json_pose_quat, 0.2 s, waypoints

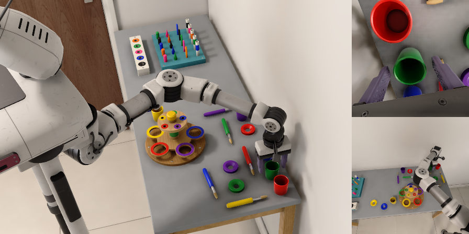R 797 -228 50, 0 -1 -100, -93 38 0, 72. Base. Camera -9 -1046 1334, 36 65 -67, 83 -55 -10
{"arm": {"position": [0.797, -0.228, 0.050], "rotation": [0.002, 0.558, -0.830, 0.003], "gripper": 0.072}, "base": [0.000, 0.000, 0.000]}

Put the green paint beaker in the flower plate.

{"arm": {"rotation": [0.001, 0.560, -0.828, 0.005], "gripper": 0.040}}
